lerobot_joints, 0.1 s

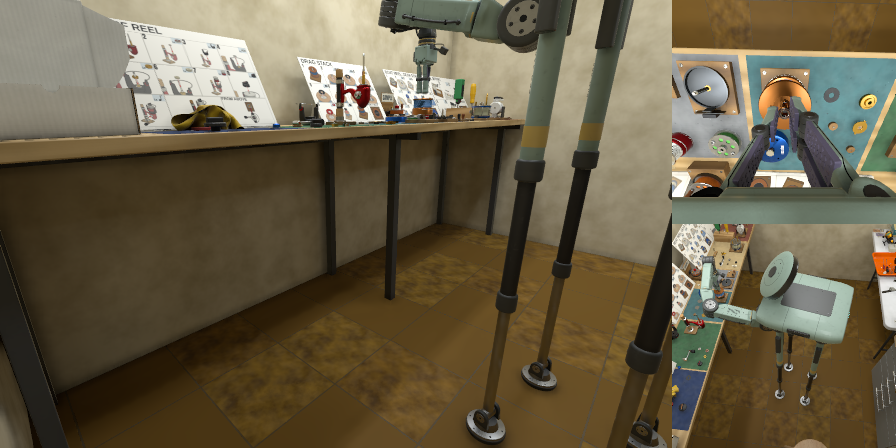R joints -19 104 83 86 76 98 99, 725 -237 909, 0 0 -100, -20 98 0, 14. Torso joints 585. Base. Camera -234 861 802, 78 -54 -30, -57 -82 -2
{"j1.pos": -19.4, "j2.pos": 104.3, "j3.pos": 82.7, "j4.pos": 86.5, "j5.pos": 76.1, "j6.pos": 98.0, "j7.pos": 99.3, "grip.pos": 12, "t1.pos": 584.5, "forward.pos": 0.0, "left.pos": 0.0, "turn_left.pos": 0.0}

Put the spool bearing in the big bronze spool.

{"j1.pos": -19.7, "j2.pos": 103.8, "j3.pos": 83.1, "j4.pos": 87.0, "j5.pos": 76.6, "j6.pos": 97.4, "j7.pos": 99.3, "grip.pos": 10, "t1.pos": 584.5, "forward.pos": 0.0, "left.pos": 0.0, "turn_left.pos": 0.0}
